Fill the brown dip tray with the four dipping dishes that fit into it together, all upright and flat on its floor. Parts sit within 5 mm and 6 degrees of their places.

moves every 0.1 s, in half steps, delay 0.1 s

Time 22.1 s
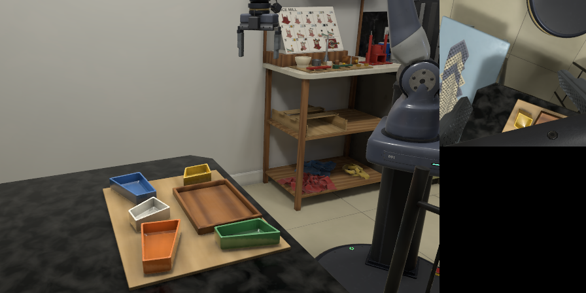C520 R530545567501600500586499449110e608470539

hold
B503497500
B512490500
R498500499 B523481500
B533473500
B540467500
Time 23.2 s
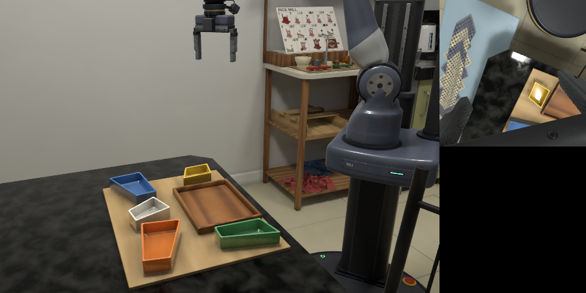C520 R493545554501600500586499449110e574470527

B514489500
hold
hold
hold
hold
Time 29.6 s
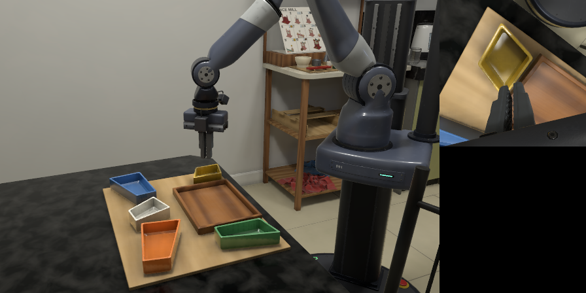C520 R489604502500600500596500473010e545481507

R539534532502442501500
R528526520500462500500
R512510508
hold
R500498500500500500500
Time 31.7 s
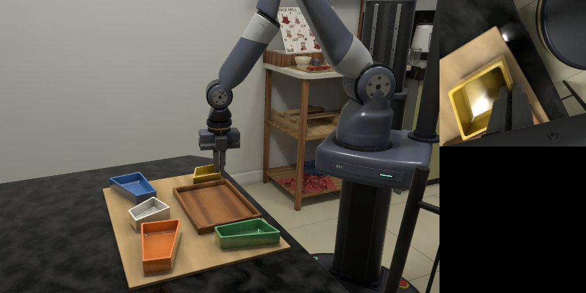C520 R497620508500600500599500514003e538487509

hold
R503488499
R503474499
R502454501
R500442500499504502500
R496444491499516502500
R494454480500534500500
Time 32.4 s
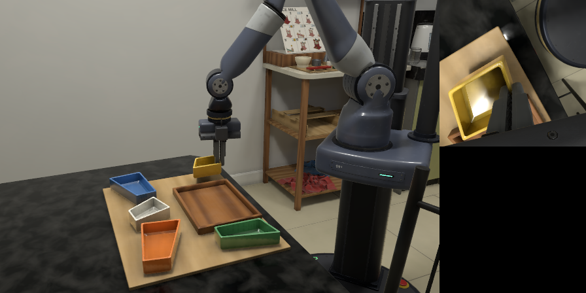C520 R497611508500600500599500513003e545481510

R487470465500560500500
R481482455498582499500
R477488447498594499500
R476490444499602502500
R477492443499604502500
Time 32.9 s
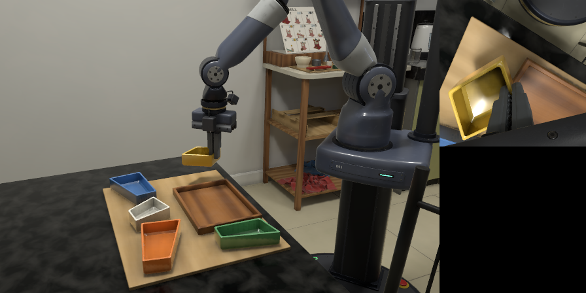C520 R493603498500600500589500454003e547480505

R476494444497602501500
R476496444497604501500
R476498444499606502500
R477502443499604502500
R476506442497604501500
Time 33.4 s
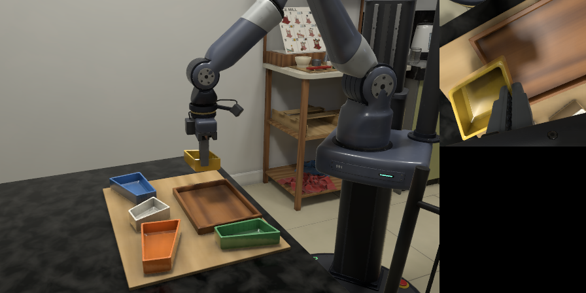C520 R486602483500600500509500400003e544483497

R476508444497604501500
R477508447499602502500
R480510449500594500500
R481510455498584499500
R485508467497562501500
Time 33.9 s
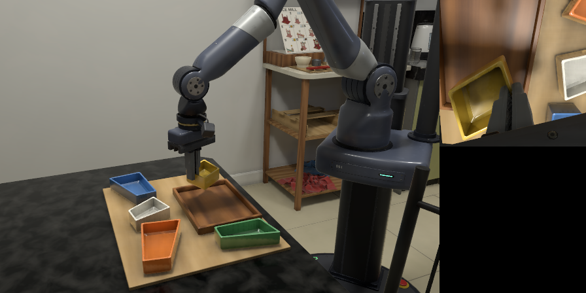C520 R480605467500600501423500436003e539489489

R491506480499540502500
R496502491500520500500
R501498498500506500500
hold
hold
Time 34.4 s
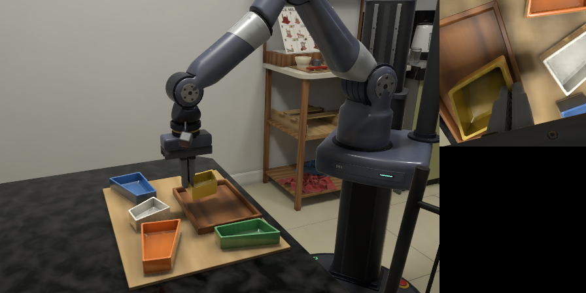C520 R477607462500600500406500465003e537492486

hold
hold
R501502503499502497500
R501508503498502496500
R501516503
R500524500
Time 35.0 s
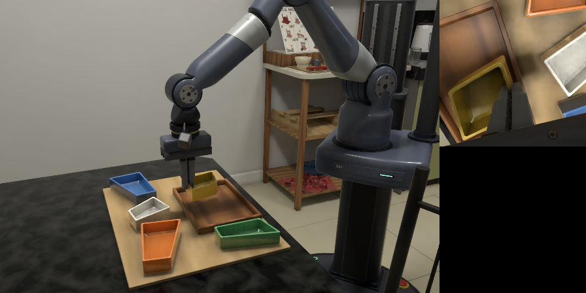C520 R477608462501600499406501466003e537493487

R502532501
R502534501
R502530501
R502524501
R500512500
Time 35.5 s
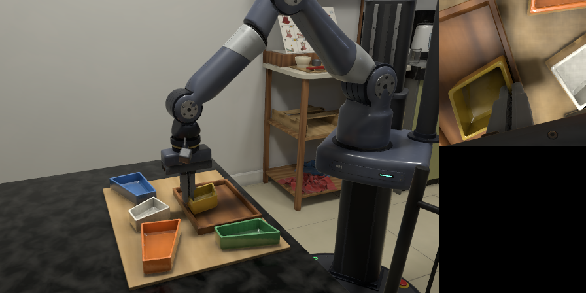C520 R477617462501600499406501466003e533497485

R502506501500500500523
R502502501
hold
hold
hold
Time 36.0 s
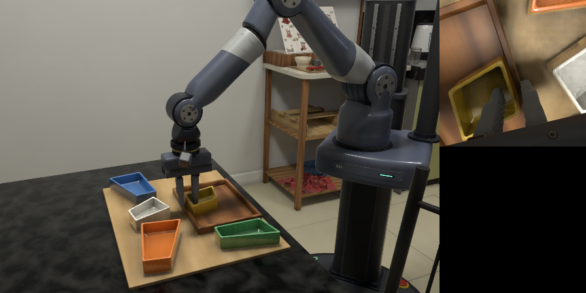C520 R477618462501600499406501466026e532499485

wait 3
R502476501
R496456500500496500500
R469454497502478501500
R439466492502460501500
R430490491502454501500
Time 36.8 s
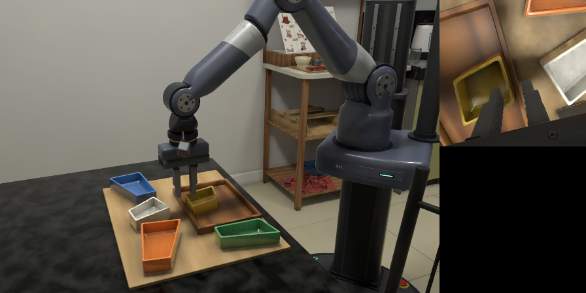C520 R474611462501600499409501459026e534497486

R440508493501460503500
R467510496499476502500
R489502498
hold
hold
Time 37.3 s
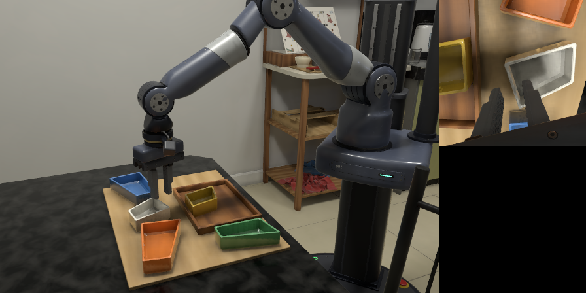C520 R462611460500600500424500435026e528505485

R502512501
R502526501
R502534501
R502532501500500500490
R502522501
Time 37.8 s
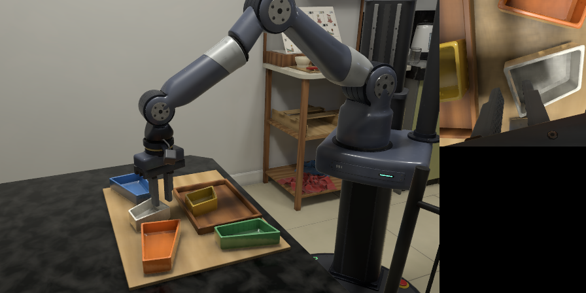C520 R462617460500600500424500435026e526507484

R502512501
R502504501
hold
R502498501500500500484
hold
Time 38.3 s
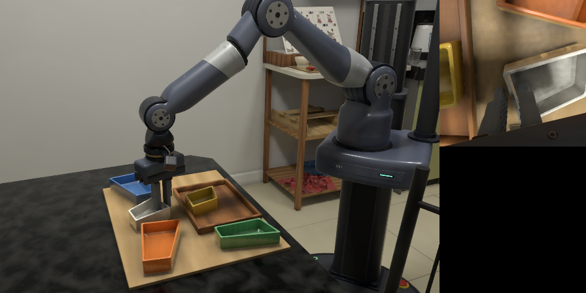C520 R462620460500600500424500435012e525509484

hold
hold
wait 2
R502486501
R502472501
R500454500
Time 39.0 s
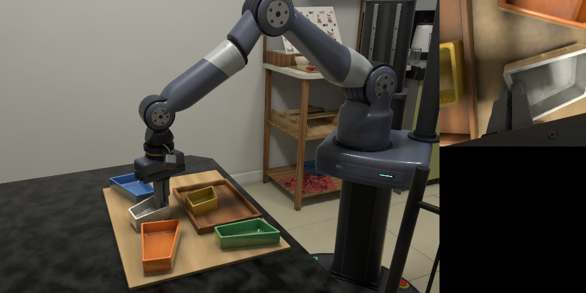C520 R462618460501600500424500435003e525509484

R502444501500498500500
R502444504500486500500
R506456509500468500500
R507474514500442500500
R511488519502422501500
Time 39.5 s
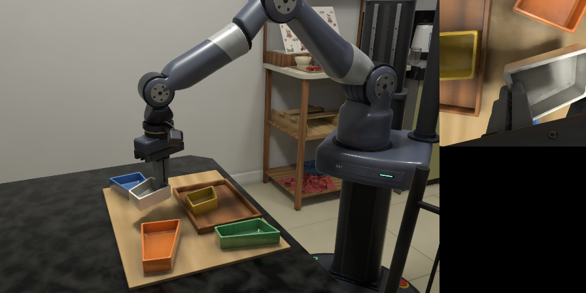C520 R463606461501600500437500422003e529502486

R512494522502412501500
R512494522500404500500
R512494522500402500500
R514498523500400500500
R514498523500400500500
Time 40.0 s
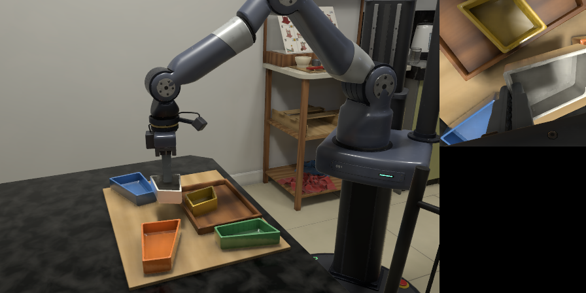C520 R466605467500600500520500402003e532498489

R514498523500402500500
R514500523500402500500
R514502523500400500500
R512502522500402500500
R512502522502402501500
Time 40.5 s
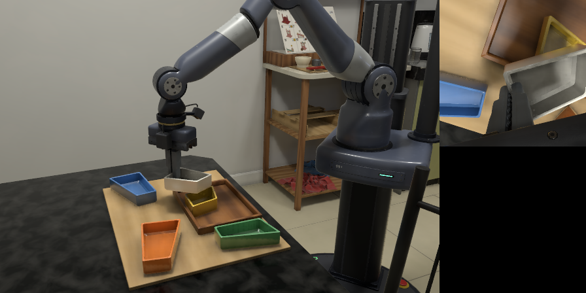C520 R469605473500600500591500459003e533495492

R512504522502408501500
R511504519500420500500
R509502513500442500500
R506500509500462500500
R504498505500482500500
